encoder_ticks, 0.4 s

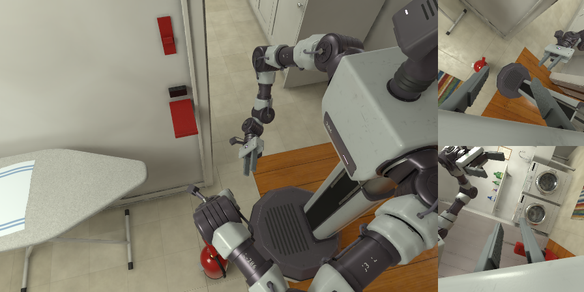R joints 21 52 -100 92 41 46 -79, 320 -103 904, 34 93 13, 53 -8 -84, 31. L joints 82 28 -85 101 -70 8 -84, 472 16 1018, -11 -44 -89, -90 -34 28, 85. Torso joints 827. Camera 527 305 1863, -11 -49 -86, -97 23 0
2288,2639,911,3090,2516,2568,1149,31,2981,2369,1082,3194,1257,2136,1094,85,827

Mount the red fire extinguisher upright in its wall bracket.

2249,2471,1094,2767,2458,2709,1477,31,3020,2247,893,3097,1244,2050,1081,85,826
